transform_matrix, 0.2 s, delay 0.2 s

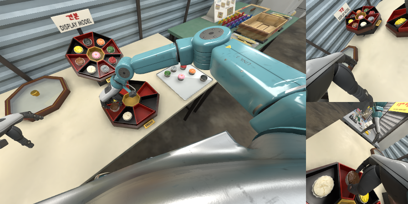R 444 76 70, 0 0 -100, 3 100 0, 25, tips 15 19 124, 15 74 125, 6 45 63. L 407 391 102, 0 0 -100, -100 5 0, 96, tips 15 12 123, 21 -105 124, 4 -105 125. Base. Head -19 57. Camera 124 -22 530, 51 -17 -84, -32 -95 0
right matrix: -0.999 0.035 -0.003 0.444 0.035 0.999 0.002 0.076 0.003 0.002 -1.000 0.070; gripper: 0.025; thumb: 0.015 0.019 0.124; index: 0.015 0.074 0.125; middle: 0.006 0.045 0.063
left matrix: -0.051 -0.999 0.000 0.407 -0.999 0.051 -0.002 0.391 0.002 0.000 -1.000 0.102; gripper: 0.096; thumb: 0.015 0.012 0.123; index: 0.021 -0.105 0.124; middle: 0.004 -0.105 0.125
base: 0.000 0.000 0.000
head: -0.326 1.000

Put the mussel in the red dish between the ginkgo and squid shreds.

right matrix: -0.999 0.035 -0.002 0.444 0.035 0.999 0.002 0.076 0.002 0.002 -1.000 0.045; gripper: 0.010; thumb: 0.016 0.029 0.122; index: 0.016 0.065 0.123
left matrix: -0.051 -0.999 0.001 0.407 -0.999 0.051 -0.002 0.391 0.002 -0.001 -1.000 0.102; middle: 0.004 -0.106 0.125
head: -0.323 1.000
